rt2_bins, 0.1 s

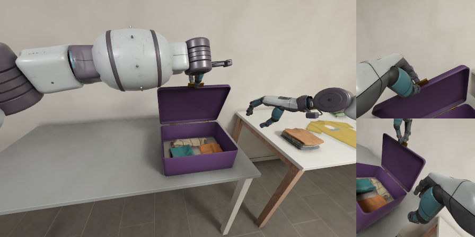R 728 -473 1064, 37 18 -91, 82 41 41, 60, tips 21 18 153, 30 98 155, 6 98 155. L 841 -181 1221, 50 -17 -85, -86 0 -51, 3, tips 22 -45 152, 29 -68 154, 6 -68 153. Base. Head -8 30. Camera 237 -13 1381, 86 -12 -50, -14 -99 0

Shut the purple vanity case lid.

0 128 128 128 128 128 128 126 128 128 128 128 128 128 128 128 128 116 128 123 127 120 128 255 128 128 128 128 128 128 128 128 128 128 128 128 128 128
